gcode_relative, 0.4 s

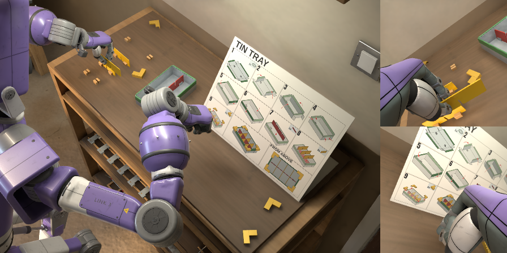R 497 -287 149, 0 0 -100, 95 -31 0, 0, tips 21 44 80, 17 48 124, 6 44 74, -10 40 66. L 505 166 101, 6 0 -100, -100 -6 -6, 0, tips 15 -40 124, 24 -53 125, 7 -53 125, -10 -41 59. Base. Camera -17 -835 1184, 40 44 -80, 73 -68 -1

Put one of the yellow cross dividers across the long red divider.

T2 G91 G1 X57.4 Y-78.1 Z1.5 A-0.3 B0.1 C2.3 S0.0
T2 M100 (ring) 0.0 -0.8 -2.6
